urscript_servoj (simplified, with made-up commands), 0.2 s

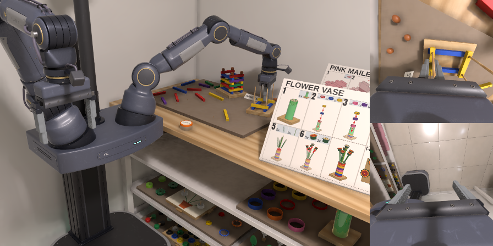R joints 4 10 2 88 -21 82 0, 428 -317 1089, 0 0 -100, 0 -100 0, 110. L joints 52 42 -27 53 11 69 -55, 297 732 884, 0 0 -100, 28 -96 0, 11. Torso joints 495. Base. Camera 1147 -650 1426, -65 65 -39, 70 71 0
right: servoj([0.0746, 0.1716, 0.0289, 1.5353, -0.3585, 1.4280, 0.0043])
right: rq_move(0)
left: servoj([0.9005, 0.7407, -0.4639, 0.9169, 0.1953, 1.2077, -0.9614])
left: rq_move(229)
set_torso([0.495])
set_base([0.000, 0.000, 0.0000])

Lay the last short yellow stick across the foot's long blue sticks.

left: servoj([0.9002, 0.7404, -0.4640, 0.9181, 0.1947, 1.2073, -0.9612])
left: rq_move(189)
